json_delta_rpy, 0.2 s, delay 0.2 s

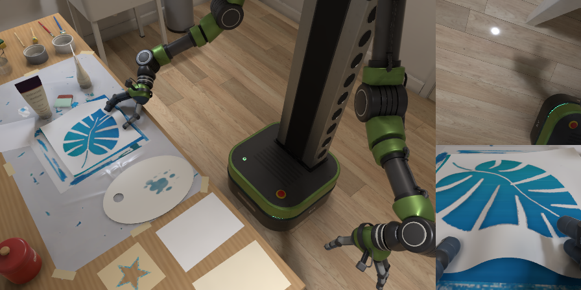R 667 -282 17, 91 6 -41, 11 -99 8, 90, tips 0 -53 147, 12 51 148, -12 58 147. L 430 591 27, 9 2 -100, 21 -98 0, 126, tips 0 75 145, 12 -74 147, -12 -74 147. Camera 912 640 918, -38 -51 -77, -79 61 -1

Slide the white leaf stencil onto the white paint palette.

{"right": {"position": {"x": 0.3, "y": -11.1, "z": -0.2}, "rotation": {"roll": -1.0, "pitch": -0.3, "yaw": 2.4}, "grip": 0.26, "thumb": {"thumb_x": 0.0, "thumb_y": 4.6, "thumb_z": -2.1}, "index": {"index_x": 0.0, "index_y": -7.4, "index_z": -2.4}, "middle": {"middle_x": 0.0, "middle_y": -7.5, "middle_z": -2.8}}, "left": {"position": {"x": 0.1, "y": -0.1, "z": 0.0}}}
